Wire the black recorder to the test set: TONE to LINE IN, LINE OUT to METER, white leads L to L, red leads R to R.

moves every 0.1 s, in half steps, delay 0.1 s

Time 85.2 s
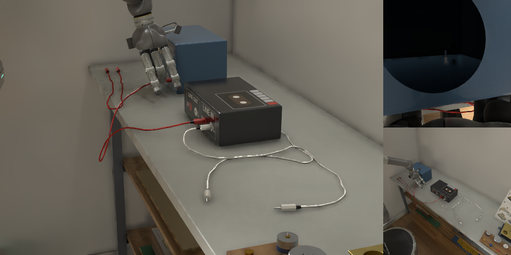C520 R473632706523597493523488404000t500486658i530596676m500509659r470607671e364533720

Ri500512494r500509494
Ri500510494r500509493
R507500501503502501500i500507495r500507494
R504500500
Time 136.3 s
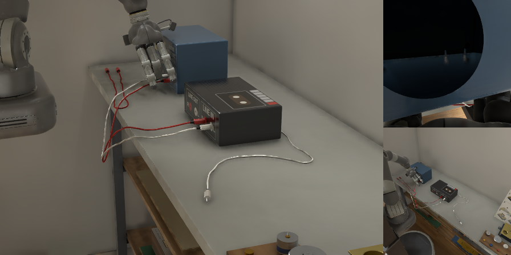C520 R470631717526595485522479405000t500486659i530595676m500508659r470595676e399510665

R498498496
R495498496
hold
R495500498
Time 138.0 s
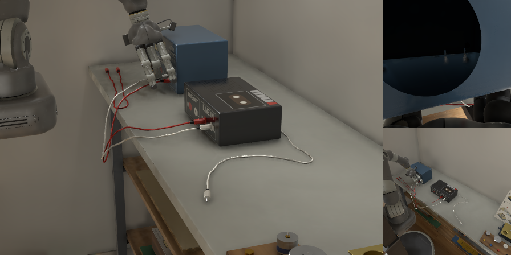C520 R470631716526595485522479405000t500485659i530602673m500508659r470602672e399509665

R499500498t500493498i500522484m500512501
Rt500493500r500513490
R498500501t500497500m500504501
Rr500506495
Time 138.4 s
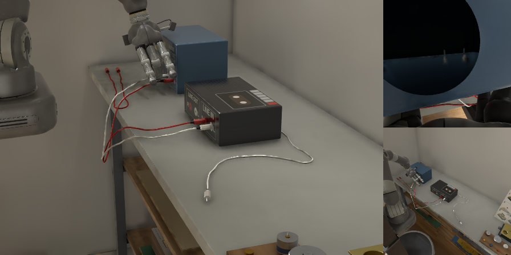C520 R470631716526595485522479405018t500478658i530623658m500519660r470623659e399509665

hold
R500498500
R499496498
R496490497
R492480497500498500500
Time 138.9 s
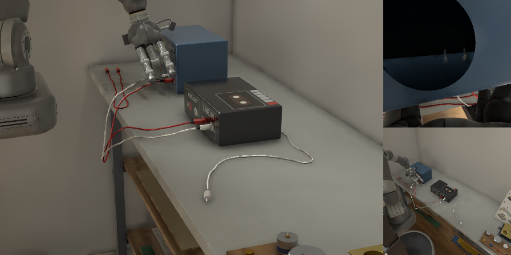C520 R469631716526595485522479405018t500478657i530624657m500520660r470624657e399509664

R478468498498488501500
R460454496496474500500
R438444498495456498500
R425438503493438499500
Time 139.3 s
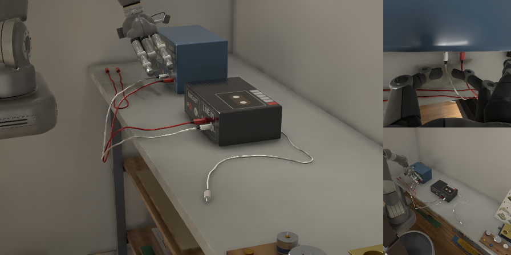C520 R463623716528595488536478409018t500478657i530624657m500520660r470624657e394501656

R422440507488424499500
R431446511488414499500
R444456518490410498500
R462464522493410499500
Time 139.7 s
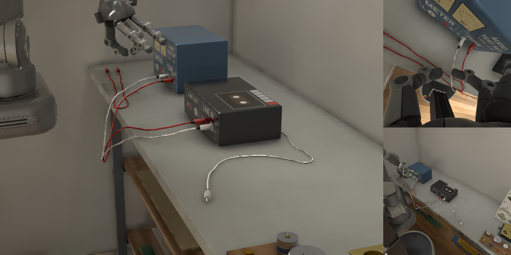C520 R447610718533594500581472448018t500478657i530624657m500520660r470624657e391491640

R474474525492414502500
R484480526492416502500
R489486526494418501500
R492490524496422500500
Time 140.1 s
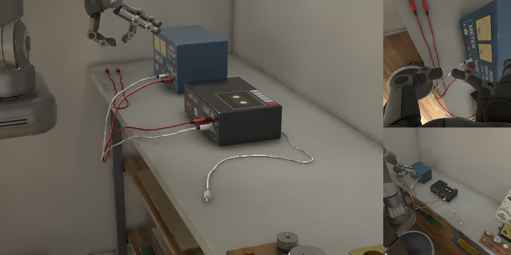C520 R441604724528595516595470511018t500478657i530624657m500520660r470624657e395487633

R494494523496424500500
R495500525495426498500
R496502527495428498500
R495506525495428498500
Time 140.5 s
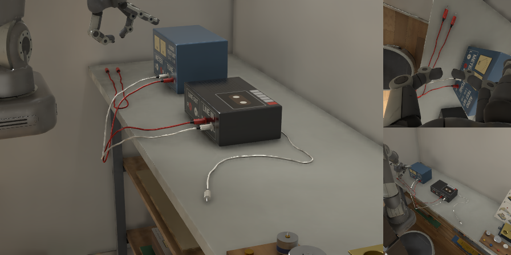C520 R440604730517595525572471563018t500478657i530624657m500520660r470624657e401488633

R498508526495426498500
R499512528495424498500
R500516530495422498500
R498518530494418497500
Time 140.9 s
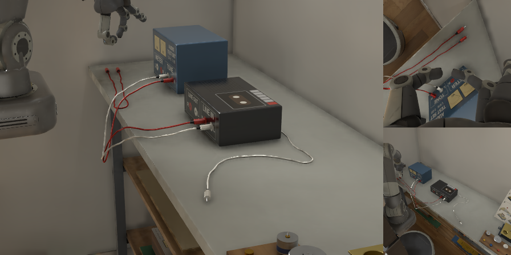C520 R438606736504596526525474593018t500478657i530624657m500520660r470624657e410491637

R498520530495414496500
R497524533496412493500
R497524533496410493500
R497524533498410492500e540542542
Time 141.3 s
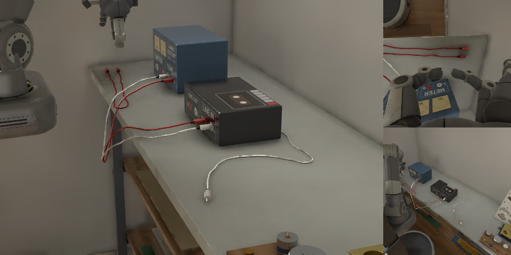C520 R437611744491598519452479585018t500478657i530624657m500520660r470624657e422499645

R497524533501410493500
R495524534503408492500
R497524533503410492500
R496524531504410491500
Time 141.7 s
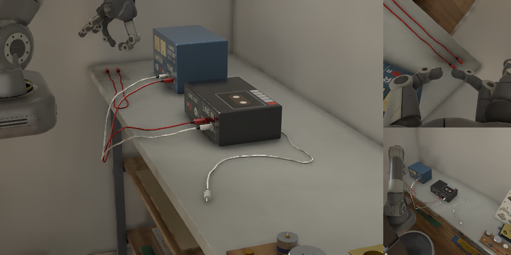C520 R437616751486598513411482542018t500478657i530624657m500520660r470624657e430510654

R496524531505410493500
R495524530506414495500
R498520526507428496500
R498516522505442497500
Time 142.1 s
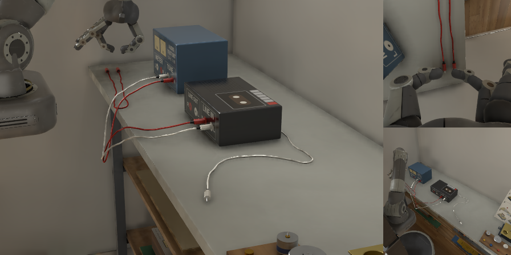C520 R436621757484599507404486476018t500478657i530624657m500520660r470624657e435520661

R498508513504462498500
R498506505502482499500
R501502502502494499500
hold
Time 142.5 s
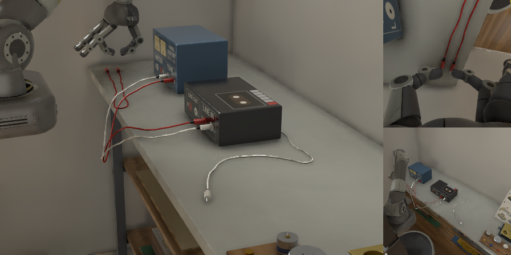C520 R435623760484599505412488453018t500478657i530624657m500520660r470624657e436523663

R500498500
hold
hold
hold
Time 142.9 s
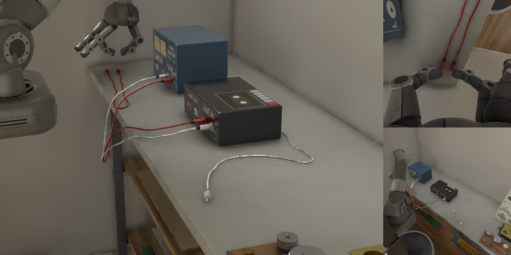C520 R435623760484599505412489453018t500478657i530624657m500520660r470624657e436523663

R500506500
R499514503
R497530511
R497544515
R498548514
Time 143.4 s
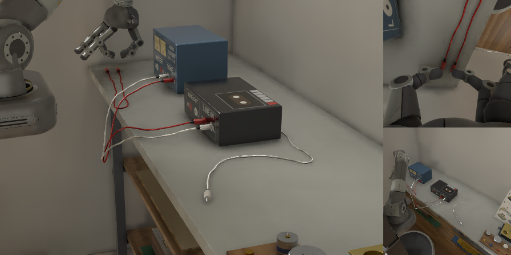C520 R435628761484599505412488453018t500478657i530624657m500520660r470624657e436527666

R498544510500500500500
R500534504
R502524504503498501500
R509512500505494502500
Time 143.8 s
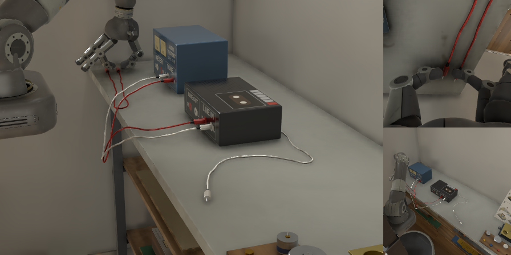C520 R435637764484599505413488453018t500478657i530624657m500520660r470624657e437532669

R515504499510490502500
R518504500512490501500
R513506500512492496500t500504500
R506506499509494495500t500505501
